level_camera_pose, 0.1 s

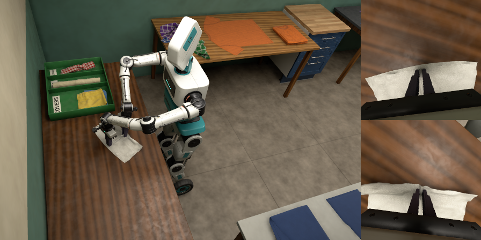R -193 1591 1238, -8 99 -8, 69 0 -72, 10. L -285 1592 1151, 0 100 1, -69 -1 73, 11. Base. Camera 1606, 9 74 66, 99 -12 0
R452898559492599492569500428010 L429898538500600501431499573011 B500500500

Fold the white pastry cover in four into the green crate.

R452899560493600493569500428006 L429899538500600501431499573005
